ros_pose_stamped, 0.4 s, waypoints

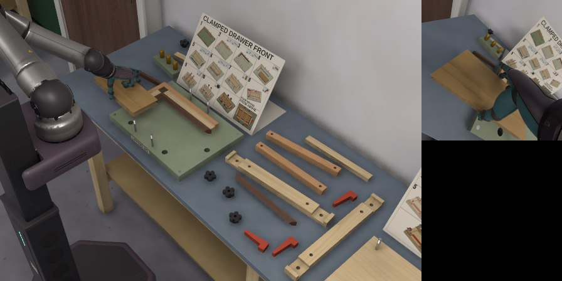R 415 229 93, 0 0 -100, 100 10 0, 96, tips 17 -3 124, 27 145 96, 3 115 125, -10 40 66, -21 39 59. Base. Camera -385 -1201 1440, 46 53 -71, 75 -66 0
pose: {position: {x: 0.4155, y: 0.2289, z: 0.0928}, orientation: {x: -0.672, y: -0.740, z: 0.001, w: 0.002}}
gripper: {position: 0.0960}
thumb: {thumb_x: 0.0169, thumb_y: -0.0030, thumb_z: 0.1242}
index: {index_x: 0.0272, index_y: 0.1448, index_z: 0.0957}
middle: {middle_x: 0.0031, middle_y: 0.1145, middle_z: 0.1253}
ring: {ring_x: -0.0098, ring_y: 0.0398, ring_z: 0.0663}
little: {little_x: -0.0209, little_y: 0.0392, little_z: 0.0594}
base: {forward: 0.0000, left: 0.0000, turn_left: 0.000}

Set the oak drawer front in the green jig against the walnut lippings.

pose: {position: {x: 0.4413, y: 0.1147, z: 0.0971}, orientation: {x: -0.671, y: -0.741, z: 0.000, w: -0.001}}
thumb: {thumb_x: 0.0151, thumb_y: 0.0024, thumb_z: 0.1243}
index: {index_x: 0.0273, index_y: 0.1458, index_z: 0.0943}
middle: {middle_x: 0.0041, middle_y: 0.0983, middle_z: 0.1287}
little: {little_x: -0.0213, little_y: 0.0392, little_z: 0.0587}
base: {forward: 0.0000, left: -0.0001, turn_left: 0.000}
